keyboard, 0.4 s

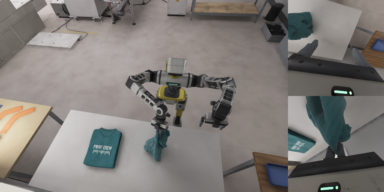R 41 1004 387, -11 88 -46, 84 -17 -52, 8. L 359 861 379, 0 100 0, 98 0 -20, 110. Base. Camera 1391, -5 81 59, 100 6 0

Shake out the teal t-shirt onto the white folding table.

R> d2 r69 s3 k10 q3 j4 x4
